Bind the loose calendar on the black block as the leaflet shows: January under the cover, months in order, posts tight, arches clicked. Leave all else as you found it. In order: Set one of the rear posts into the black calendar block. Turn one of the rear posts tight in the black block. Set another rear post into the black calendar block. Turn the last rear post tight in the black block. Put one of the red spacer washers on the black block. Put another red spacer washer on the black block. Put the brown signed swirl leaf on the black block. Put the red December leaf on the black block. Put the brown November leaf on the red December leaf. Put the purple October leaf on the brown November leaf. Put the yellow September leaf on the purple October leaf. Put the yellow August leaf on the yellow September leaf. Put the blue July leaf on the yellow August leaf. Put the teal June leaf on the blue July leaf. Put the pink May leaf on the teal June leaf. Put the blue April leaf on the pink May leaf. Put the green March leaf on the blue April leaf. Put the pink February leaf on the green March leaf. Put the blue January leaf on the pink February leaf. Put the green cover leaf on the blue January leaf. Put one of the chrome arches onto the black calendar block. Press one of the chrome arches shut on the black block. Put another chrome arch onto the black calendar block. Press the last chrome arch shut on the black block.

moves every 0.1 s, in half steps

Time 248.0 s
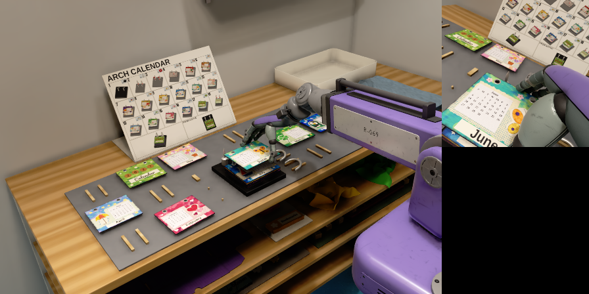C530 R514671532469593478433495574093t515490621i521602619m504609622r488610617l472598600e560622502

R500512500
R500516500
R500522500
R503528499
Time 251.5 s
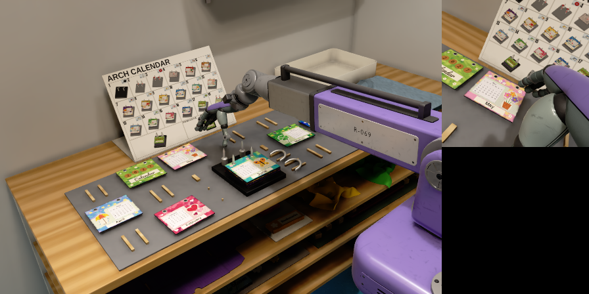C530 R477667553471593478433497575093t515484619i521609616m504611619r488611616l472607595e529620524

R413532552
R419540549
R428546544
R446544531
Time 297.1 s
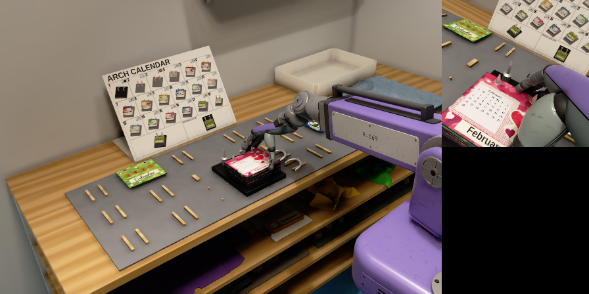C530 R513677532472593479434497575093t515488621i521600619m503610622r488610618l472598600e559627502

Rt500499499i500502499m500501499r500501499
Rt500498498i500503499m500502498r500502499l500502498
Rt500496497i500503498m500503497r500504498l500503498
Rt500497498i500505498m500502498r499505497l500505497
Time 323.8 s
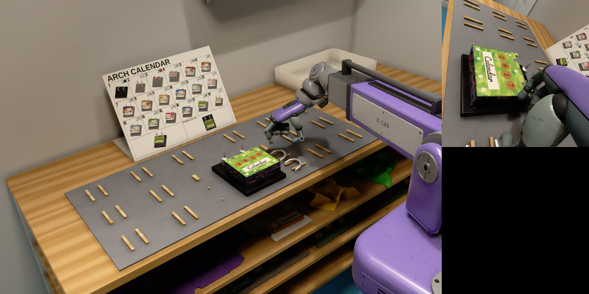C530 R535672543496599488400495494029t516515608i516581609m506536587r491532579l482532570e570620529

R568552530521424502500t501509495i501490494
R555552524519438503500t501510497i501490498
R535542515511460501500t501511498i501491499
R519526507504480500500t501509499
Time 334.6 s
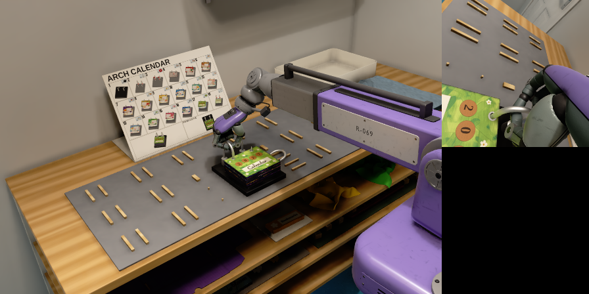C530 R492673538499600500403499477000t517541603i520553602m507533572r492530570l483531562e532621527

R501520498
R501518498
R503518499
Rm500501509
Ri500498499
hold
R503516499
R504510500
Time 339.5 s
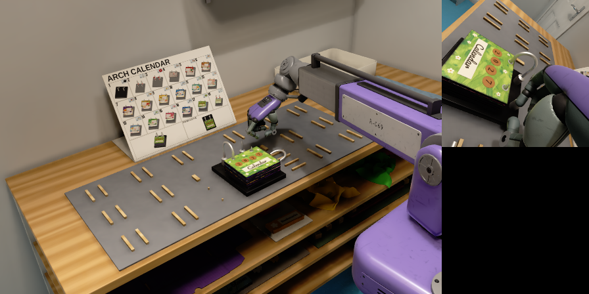C530 R521674555497600499408497461004t517531604i518564605m506536587r491531578l482532570e555622546

R575538538500490500500
R564534533500490500500
R545526521500492500500
R527516514500496500500
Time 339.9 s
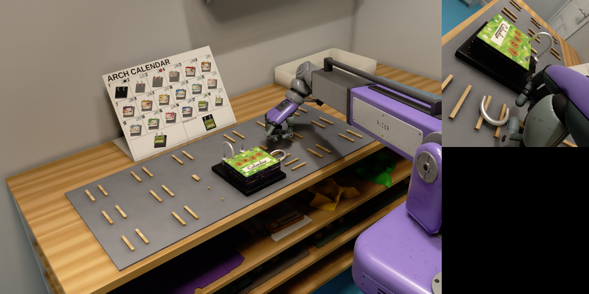C530 R534681562496600499411496455004t517531604i518564605m506536587r491531578l482532570e565628554

R512506506
hold
R501498498
hold
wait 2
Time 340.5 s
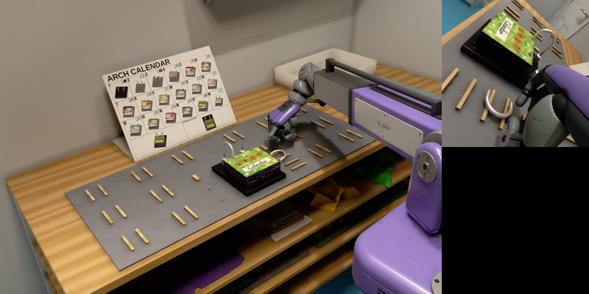C530 R535682563497600499411496455004t517531604i518564605m506536587r491531578l482532570e566629555

hold
R499498497
hold
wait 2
R502506496
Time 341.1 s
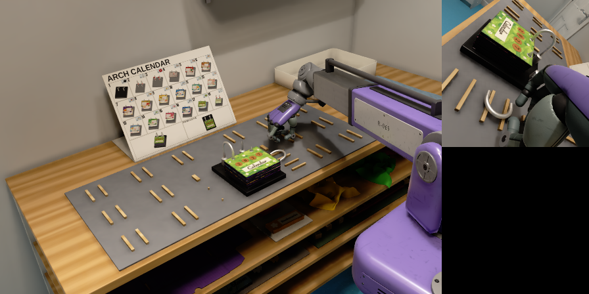C530 R535682563497600499411496455004t517531604i518564605m506536587r491531578l482532570e566629555

R502516492
R502530487500498500500
R503540486
R503540490
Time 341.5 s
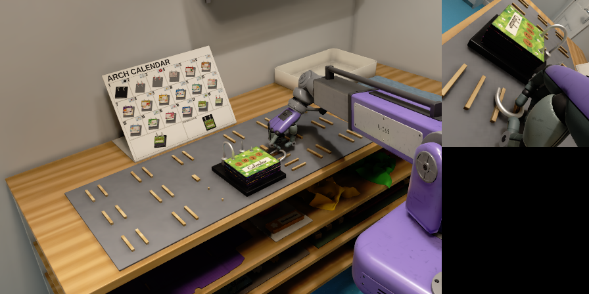C530 R536689561497600499411496454004t517531604i518564605m506536587r491531578l482532570e566634554

R502532496499500502500
R501520498
R501510498
hold
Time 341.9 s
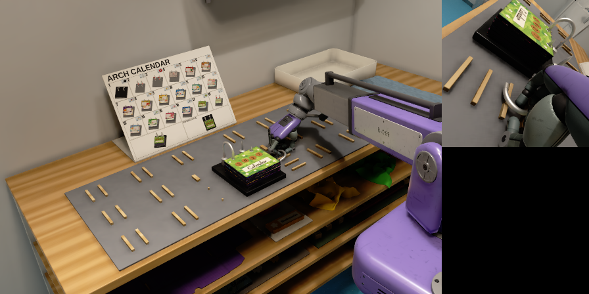C530 R536694560496600498411495454004t517531604i518564605m506536587r491531578l482532570e566639553

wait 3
R500500500
hold
hold
Rt500501500i500499500
Rt500505500i501496499
hold
Ri500496499
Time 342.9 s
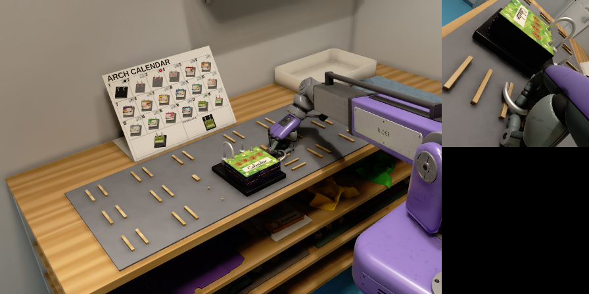C530 R535694560496600498411496454000t517535604i519561604m506536587r491531578l482532570e566639554

R501500498i500496499
Ri500496500
Rt500502501i500496500
Rt500503500i500496499
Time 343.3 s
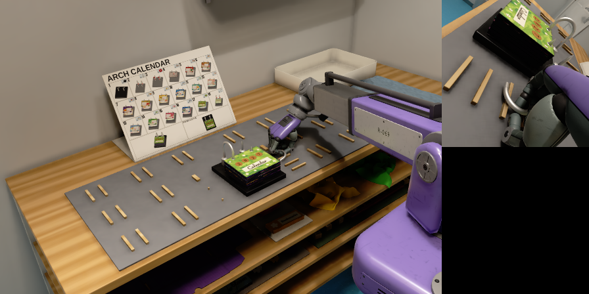C530 R536694560496600498411496454000t517537604i519556604m506536587r491531578l482532570e566639553

Rt501504501i501496499
Rt500504500
Rt501502498i501497498
Rt502511492i502490492m500499497r500499497l501500498
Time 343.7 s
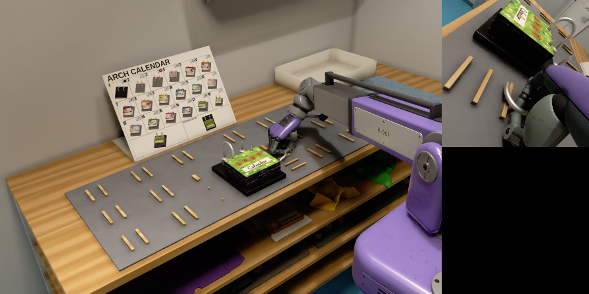C530 R535694560496600498411496454000t518540603i520554603m506536586r491531578l482532570e566639553

Rt503518486i504484486m500498496r500499496l502499496
Rt503518486i504484486m500498496r500499496
Rt503519486i504483485m500498496r500499496l502499496
Ri504483486m500499496r500499496l501500496
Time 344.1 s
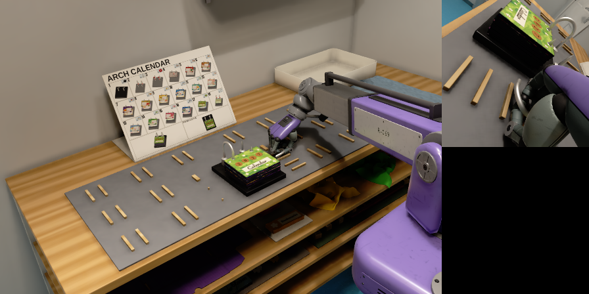C530 R535694560496600498411496454000t518543602i520551601m506533580r492530574l483531565e566639553

Rt503519485i504483485m500499496r500499496l501499496
Rt503520484m500499496r500499496l501500496
Rm500499496r500499496l501500496
Rm501499496r500499496
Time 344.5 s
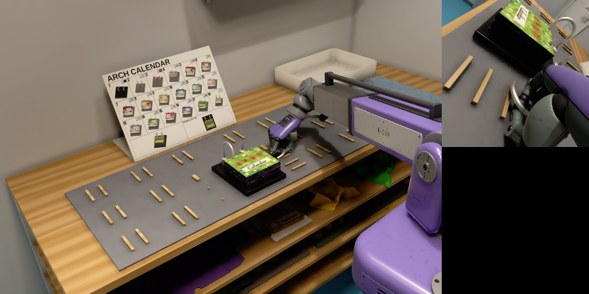C530 R535694560496600498411496454000t517543602i520551601m506532575r492529569l484531559e566639553

R501492498t503517488i503486488m501499496r500499496l500500498
R501480498t503514491i503488490m500500496r500500496l500500498
R503464499t502512493i502490492
R502448501t502510494i502491493m500501498r500500497
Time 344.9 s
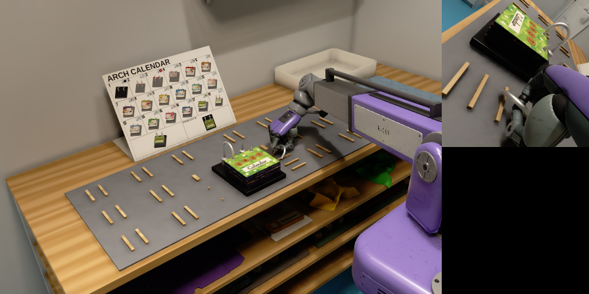C530 R536689560496600498411496454000t517543602i520551602m507532571r492528566l483531557e566636553

R500446500t502509495i502492494m500500498r500500497
R501456498t502508495
R501470498i502493495r500501498
R501486498
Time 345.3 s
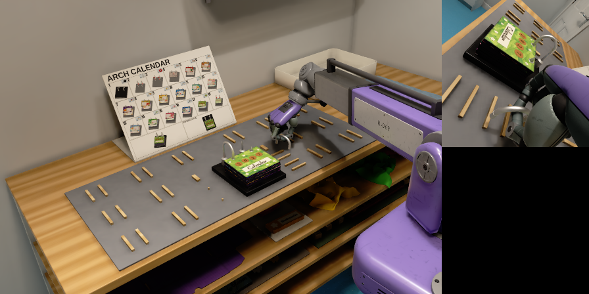C530 R536681560496600498411496454000t517542603i520551602m507532570r492528564l483531556e567628553

Rt502507496
Ri502494496
hold
R500498500
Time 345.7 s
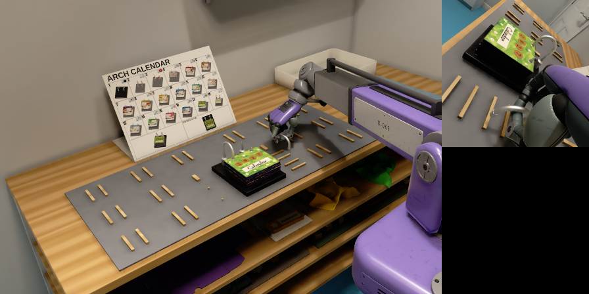C530 R535681560496600498411496454000t517542603i520551602m507532570r492529564l483531556e566628553

R493492496498502499500
R479486492498504499500
R459474484497510496500
R440464476497514496500
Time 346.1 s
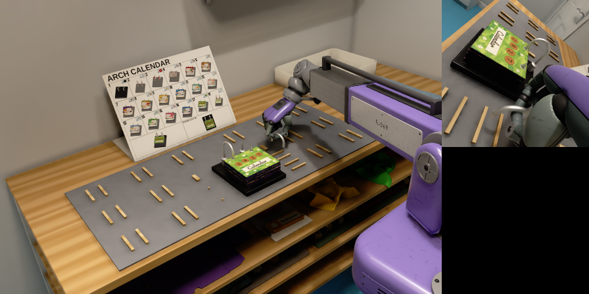C530 R529677558498600497409497459000t517542603i520551602m507532570r492529564l483531556e563626551

R425456471497516496500
R417454469495518497500
R420462468495518497500
R427474472495516497500
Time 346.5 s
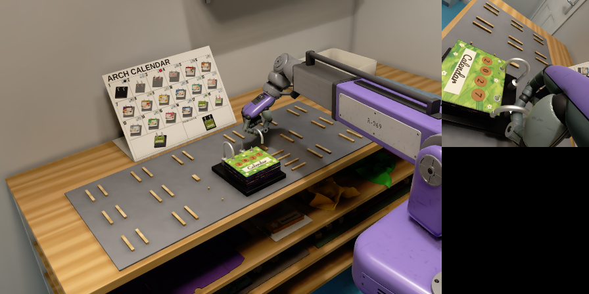C530 R513669552500600493405498470000t517542603i520551602m507532570r492529564l483531556e549618545

R446488479496512498500
R466500487
R488504494499504502500
R497500496
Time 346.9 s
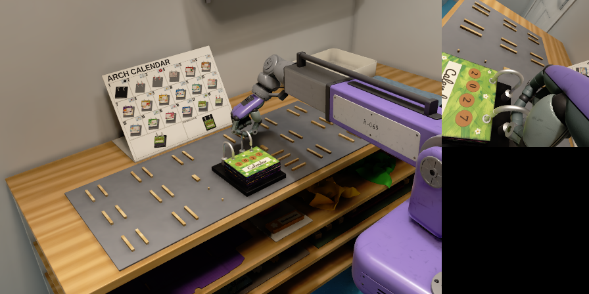C530 R506669550500600492403498475000t517542603i520551602m507532570r492529564l483531556e542618541

hold
hold
hold
hold
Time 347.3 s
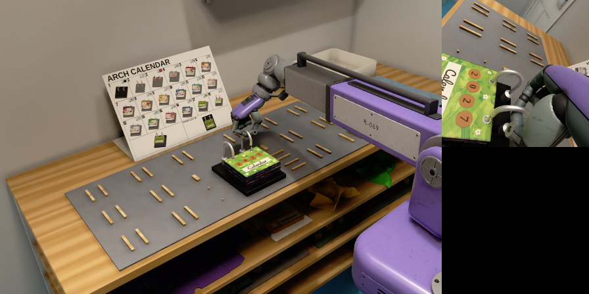C530 R506669549500600492403498475000t517542603i520551602m507532570r492529564l483531556e543618541

hold
R504498500
hold
hold
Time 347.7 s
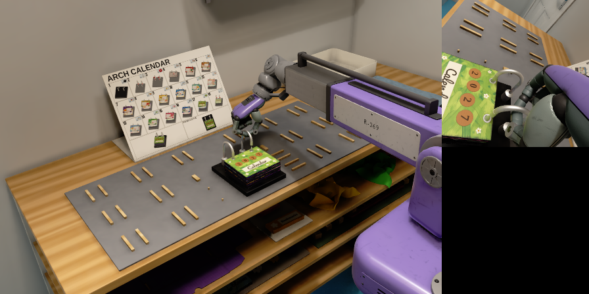C530 R506669550500600492403498475000t517542603i520551602m507532570r492529564l483531556e543618541

hold
R501500498500498500500
R501500498500496500500
R501500498500496500500
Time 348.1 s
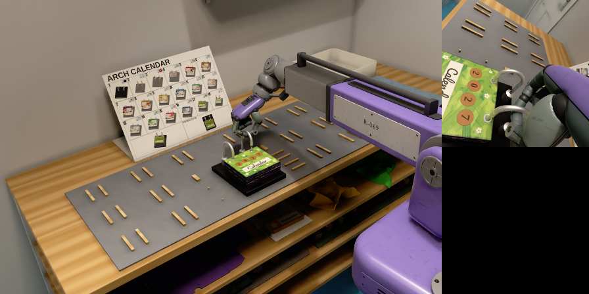C530 R506669549500600492404498473000t517542603i520551602m507532570r492529564l483531556e543618542

R501498498500496500500
R501500498500496500500
R503500499500496500500
R503504499
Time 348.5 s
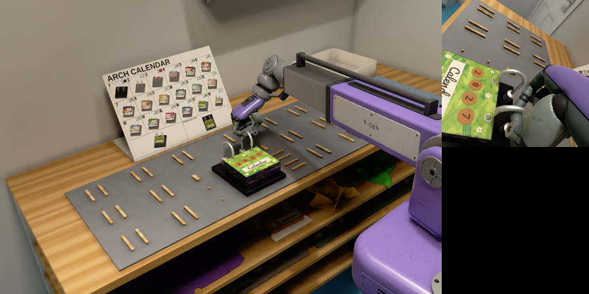C530 R506670549501600492404498471000t517542603i520551602m507532570r492529564l483531556e542618542

R503506499500498500500
R501508498
R501508498
R501506498502500501500
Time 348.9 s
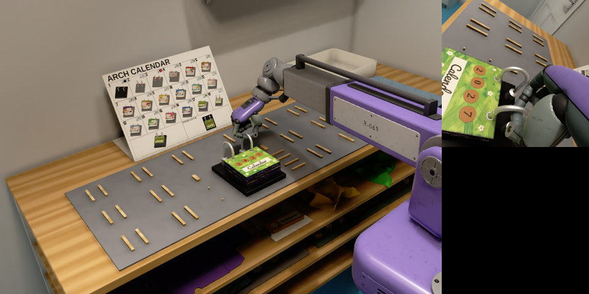C530 R506672549501600492405498470000t517542603i520551602m507532570r492529564l483531556e542620542

R503506499
R504504497506500501500
R505500496511500501500
R503498495511500501500
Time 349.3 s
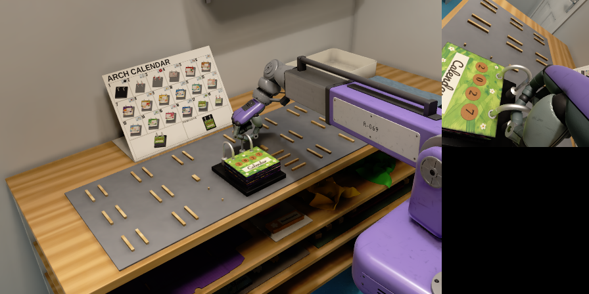C530 R507673549500600497405499470000t517542603i520551602m507532570r492529564l483531556e543620540

R503498495509500500500
hold
R503498499
hold
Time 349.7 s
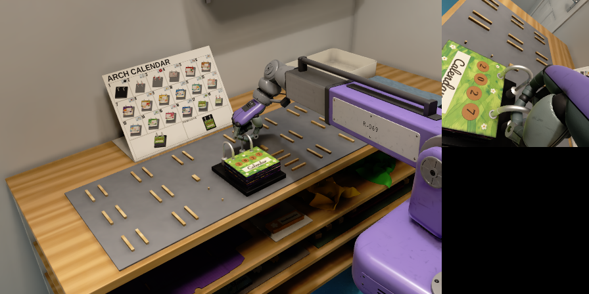C530 R507673549500600500405500470000t517542603i520551602m507532570r492529564l483531556e543620538

Rt501502499i500498499m500500499r500500497l500500498
Rt501500500i501500499m500500501r499501499l500500502
Rm500501504r499501502l500500504
Rm500501506r499501504l501500506
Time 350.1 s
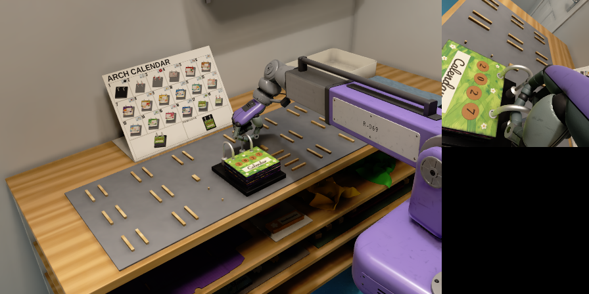C530 R507673549500600500405500470000t517541603i521552602m507533572r492529566l483531558e543620538

Rm500501506r500500503l501500506
Rr500500502
Ri499499499m500501503r500500501
Rm500500503l500501502
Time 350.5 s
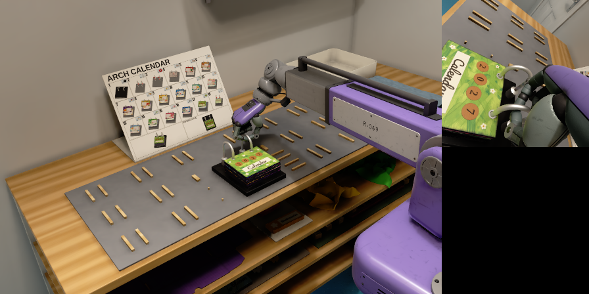C530 R507672549500600500405500470000t517541603i520552602m507533575r492530570l483530562e543620538

R501504498l500501502
R501510498
R500514500
R500516500
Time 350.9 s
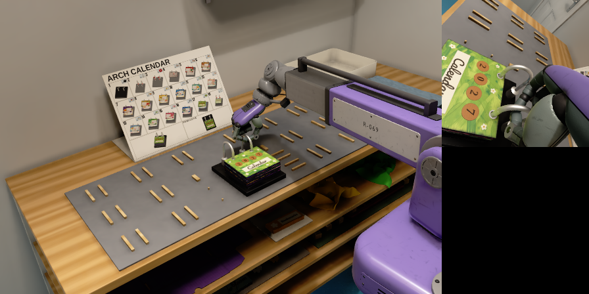C530 R507673549500600500405500470000t517541603i520552601m507532572r492530570l482531563e543620538

R500518500
R500522500
hold
hold
Rm499502510
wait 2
R504512500
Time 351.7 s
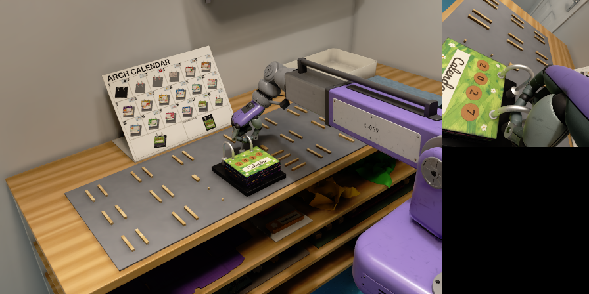C530 R506674549500600501405500470000t517541603i520552601m507532568r492530570l482531563e542621538

R504504500
R504498502
R502494505
R499492506t500502499i500498499
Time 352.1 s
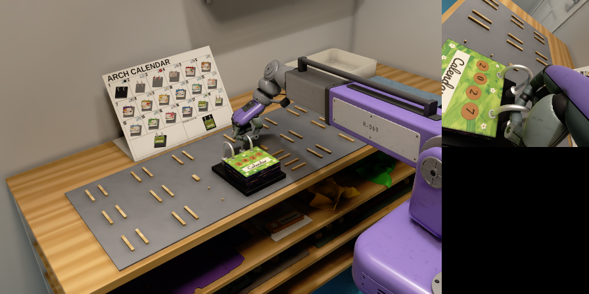C530 R507673549500600500405500470000t517541603i520552601m507533576r492530570l482531563e543620538

R499492506
R500492504
R502492501t501502499
R501494498t501505498i501496498
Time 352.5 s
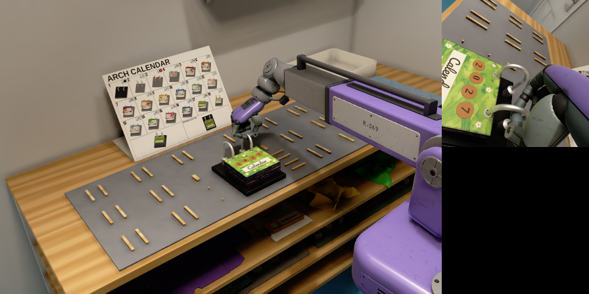C530 R506672550500600500405500470000t517541603i520552602m506534578r492530570l482531563e542619539

R501494498t501508496i501493496m500499498r500500497l501500499
Rm500499496r500499496l501500497
Rm500499496l501500496
Rt502507496m500499496r500500496
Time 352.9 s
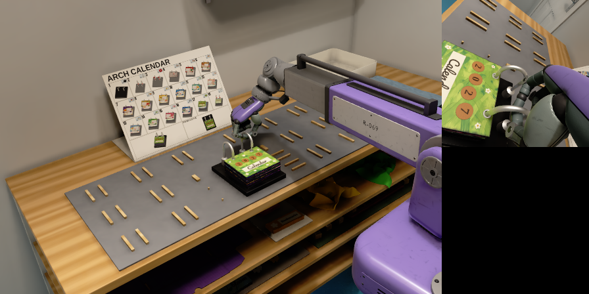C530 R506671550500600500405500470000t517542603i522551601m506533575r492529567l483531560e542619539

Rm500500496r500500496l501500498
hold
Rm500500498r500500497
R503496499
